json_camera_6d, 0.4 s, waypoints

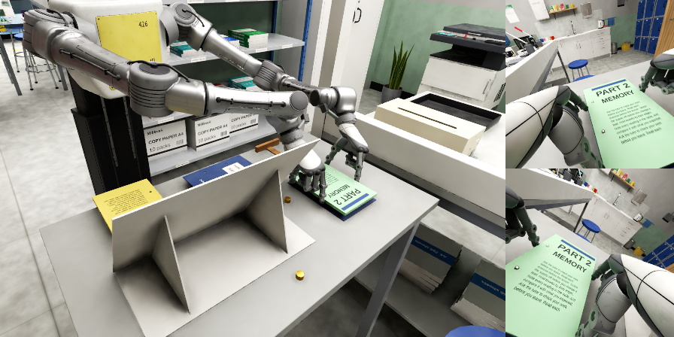R 159 58 904, 3 82 57, 58 45 -68, 69, tips 9 -9 132, 17 104 136, 7 47 81, -11 43 72. L 279 8 990, -32 90 28, -68 -43 60, 71, tips 9 10 132, 16 -106 136, 6 -47 81, -11 -43 71. Base. Camera 565, 4 -84 -55
{"right": {"position": [0.159, 0.058, 0.904], "rotation": [0.815, -0.347, 0.464, 0.578, 0.451, -0.680], "gripper": 0.069, "thumb": [0.009, -0.009, 0.132], "index": [0.017, 0.104, 0.136], "middle": [0.007, 0.047, 0.081], "ring": [-0.011, 0.043, 0.072]}, "left": {"position": [0.279, 0.008, 0.990], "rotation": [-0.663, -0.007, -0.748, -0.675, -0.426, 0.602], "gripper": 0.071, "thumb": [0.009, 0.010, 0.132], "index": [0.016, -0.106, 0.136], "middle": [0.006, -0.047, 0.081], "ring": [-0.011, -0.043, 0.071]}, "base": [0.000, 0.000, 0.000]}

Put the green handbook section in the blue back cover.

{"right": {"position": [0.161, 0.064, 0.912], "rotation": [0.814, -0.353, 0.460, 0.579, 0.450, -0.679], "gripper": 0.054, "thumb": [0.009, -0.007, 0.133], "index": [0.020, 0.101, 0.137], "middle": [0.006, 0.047, 0.081], "ring": [-0.011, 0.043, 0.072]}, "left": {"position": [0.275, 0.018, 0.992], "rotation": [-0.661, -0.018, -0.750, -0.672, -0.431, 0.603], "gripper": 0.057, "thumb": [0.010, 0.005, 0.134], "index": [0.021, -0.098, 0.137], "middle": [0.006, -0.047, 0.081], "ring": [-0.010, -0.043, 0.071]}, "base": [-0.001, 0.000, 0.001]}
